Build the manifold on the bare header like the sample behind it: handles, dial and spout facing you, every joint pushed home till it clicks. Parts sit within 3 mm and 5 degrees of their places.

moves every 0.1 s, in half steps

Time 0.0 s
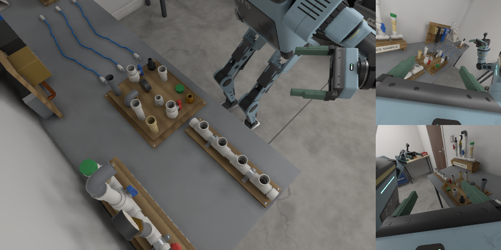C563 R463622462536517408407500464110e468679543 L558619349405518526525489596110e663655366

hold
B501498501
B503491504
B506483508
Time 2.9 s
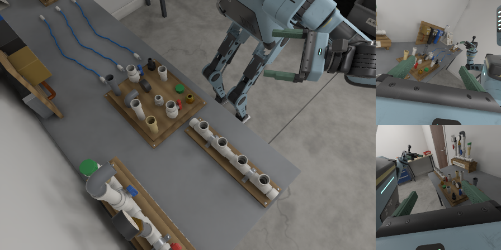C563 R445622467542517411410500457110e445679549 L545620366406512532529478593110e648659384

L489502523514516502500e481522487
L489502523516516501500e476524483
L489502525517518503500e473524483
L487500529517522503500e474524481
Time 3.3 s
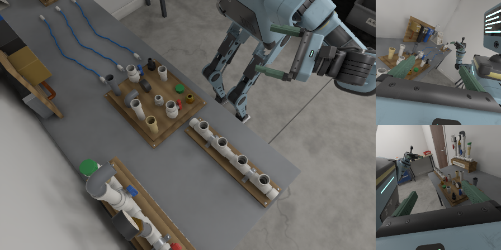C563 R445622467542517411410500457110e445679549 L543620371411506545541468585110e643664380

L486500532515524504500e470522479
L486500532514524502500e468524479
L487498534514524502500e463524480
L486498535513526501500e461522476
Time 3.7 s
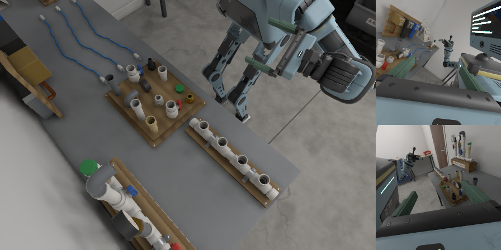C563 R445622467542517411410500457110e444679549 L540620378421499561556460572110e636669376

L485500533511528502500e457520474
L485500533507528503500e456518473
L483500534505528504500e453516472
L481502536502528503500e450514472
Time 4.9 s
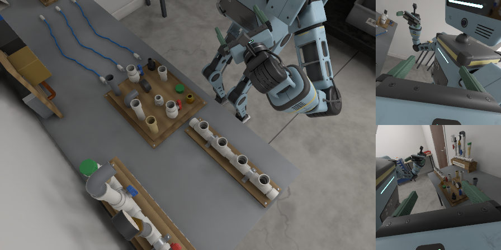C563 R445622467542518411410500457110e444679549 L528622402474498597590464524110e602673357

L482514540486526501500e447478474
L479522540482524503500e445476475
L472530537479522505500e439478477
L467538536473520507500e434476481
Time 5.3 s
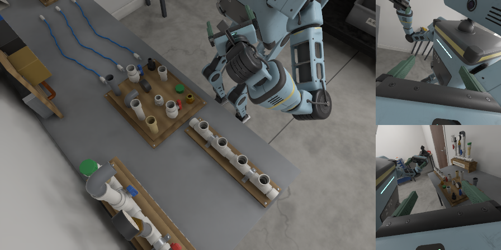C563 R445622467542518411410500457110e444679549 L523628410492512599594469512110e590668352

L458552535467518512500e431474486
L450564533460518516500e426474489
L443574531454518521500e421474493
L437580526448518523500e416470496
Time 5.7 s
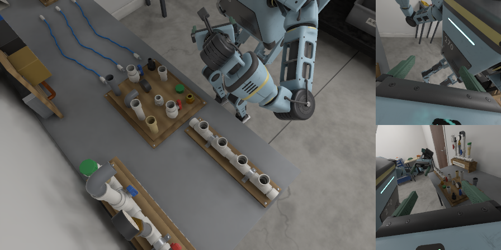C563 R445622467542518411410500457110e445679549 L511642417502541591599484505110e574663349

L434580518446516524500e421468500
L434578511447518526500e426466504
L438572503446518524500e430464506
L440566496445518522500e433462509
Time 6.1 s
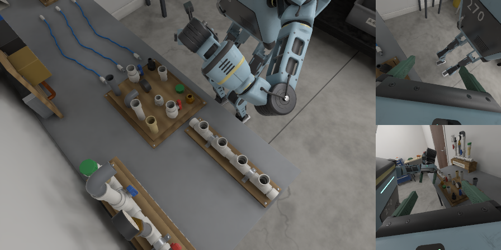C563 R445622467542518411410500457110e445679549 L498658419503574568600502494110e557656350

L441558490445520522500e437460511
L442548485446520521500e441458513
L446540480448518520500e446460514
L450532475448518517500e452462515
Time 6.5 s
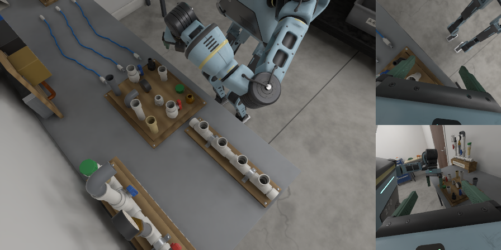C563 R445622467542517411410500457110e445679549 L486668416498594534597511476110e544648353

L453524472450518516500e454458515
L455516471452518515500e461456514
L457510472455516513500
L460504472458514513500
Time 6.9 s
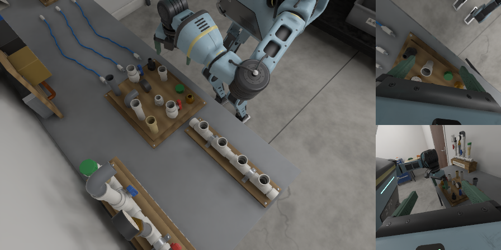C563 R445622467542517411410500457110e444679549 L476672410490599501591510460110e535639356

L464500474461512511500
L467496475464510508500
L471492477469510508500
L476490480473508507500
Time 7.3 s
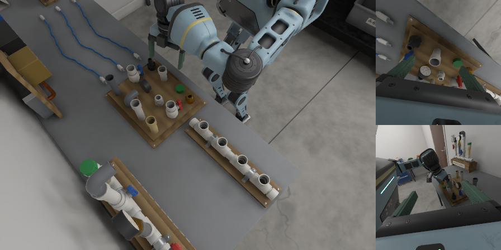C563 R445622467542517411410500457110e444679549 L470671404483596477587504452110e529633360

L480490482477506506500
L484492484481506504500
L487494489485504503500
L491494494490504503500
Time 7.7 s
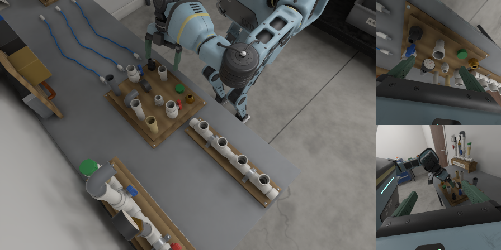C563 R445622467542517411410500457110e444679549 L466669402479592466585500448110e527629362

L495496496494502502500
hold
hold
hold
L501504502500500500460e500492500
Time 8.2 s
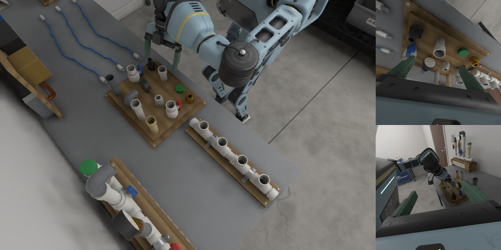C563 R445622467542517411410500457110e444679549 L466669401478591464585500448110e527629362

L500506503500500500460e500488500
L500510503500500500460e500486500
L500512503500500500463e500488500
L500518503e502492499
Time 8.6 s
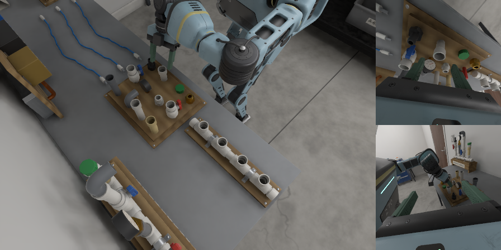C563 R445622467542517411410500457110e444679549 L466671402478591464585500448059e526626362

L500522500500500500490e502496499
L496538495e502510499
L493550490500500500493
L493548490
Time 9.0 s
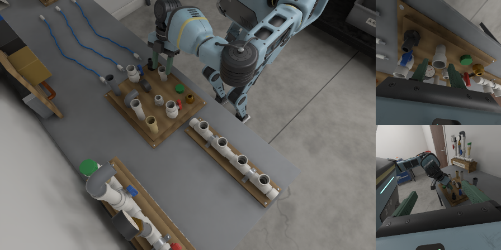C563 R445622467542517411410500457110e445679549 L465680401478591464585500448049e527628362

L497536492
L499520496
L499510498
hold
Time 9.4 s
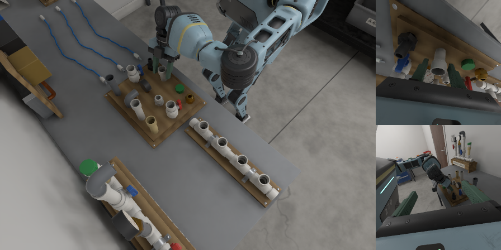C563 R445622467542517411410500457110e445679549 L464684400478591464585500448049e527631362

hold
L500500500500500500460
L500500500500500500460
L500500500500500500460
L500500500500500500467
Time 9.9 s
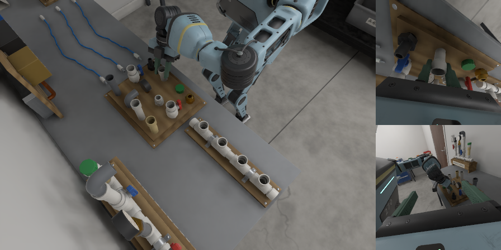C563 R445622467542517411410500457110e445679549 L464684400478591464585500448032e527631362

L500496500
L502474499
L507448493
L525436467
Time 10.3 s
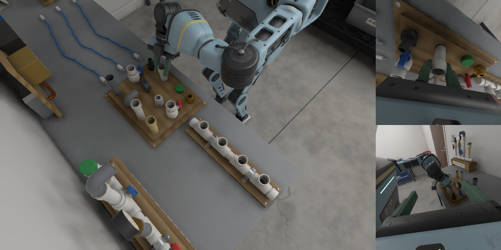C563 R445622467542517411410500457110e445679549 L465679399478591464585500448032e528628361

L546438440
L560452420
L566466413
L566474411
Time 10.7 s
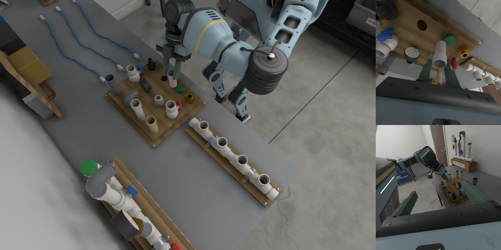C563 R445622467542517411410500457110e445679549 L477668384478591464585500447031e544622350

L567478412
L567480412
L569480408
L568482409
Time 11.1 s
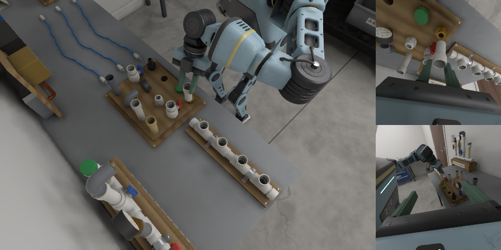C563 R445622467542517411410500457110e445679549 L491663365478591464585500447031e567622342

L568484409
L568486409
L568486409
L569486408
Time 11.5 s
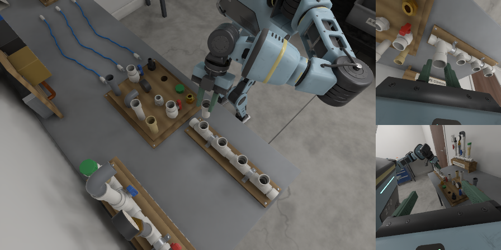C563 R445622467542517411410500457110e445679549 L506660345478591464585500447031e590623341

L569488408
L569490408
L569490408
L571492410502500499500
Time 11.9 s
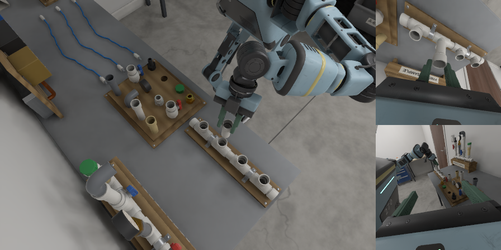C563 R445622467542517411410500457110e445679549 L520658326477590464585500447031e608624345

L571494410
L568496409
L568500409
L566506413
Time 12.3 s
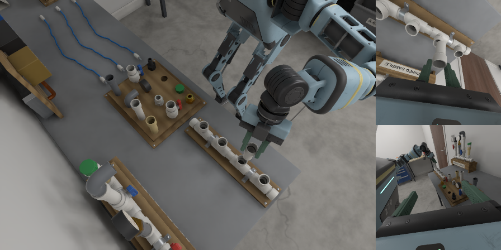C563 R445622467542517411410500457110e445679549 L535657306478591465585501447031e619625349

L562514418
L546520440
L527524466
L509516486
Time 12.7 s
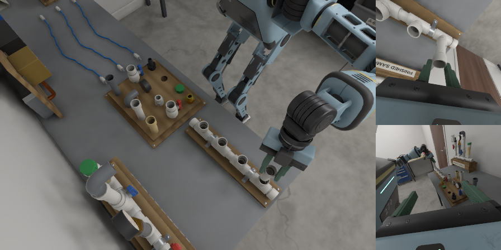C563 R445622467542517411410500457110e445679549 L545661293477591464585501447031e623626351

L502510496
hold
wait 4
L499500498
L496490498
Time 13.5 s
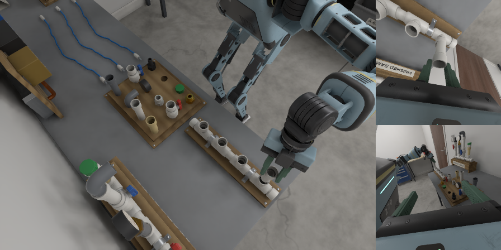C563 R445622467542517411410500457110e445679549 L546661293478591464585500447031e623626351

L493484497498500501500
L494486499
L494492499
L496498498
